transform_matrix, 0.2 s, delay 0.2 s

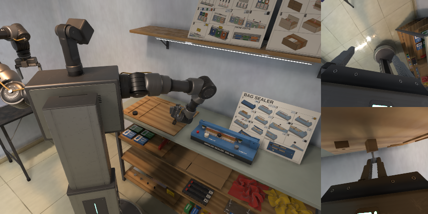R 420 -570 70, 87 -27 -41, 30 95 0, 15. L 534 380 358, 0 0 -100, 0 -100 0, 110. Base. Camera -823 -201 864, 84 -16 -52, -19 -98 -1
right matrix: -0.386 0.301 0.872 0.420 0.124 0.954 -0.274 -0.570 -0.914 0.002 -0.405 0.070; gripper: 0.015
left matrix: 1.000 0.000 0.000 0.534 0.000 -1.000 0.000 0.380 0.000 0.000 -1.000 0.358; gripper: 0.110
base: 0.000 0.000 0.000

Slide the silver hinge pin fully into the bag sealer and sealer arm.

right matrix: -0.387 0.301 0.872 0.420 0.123 0.953 -0.275 -0.570 -0.914 0.001 -0.406 0.088; gripper: 0.009
left matrix: 1.000 0.000 0.000 0.534 0.000 -1.000 0.000 0.381 0.000 0.000 -1.000 0.358
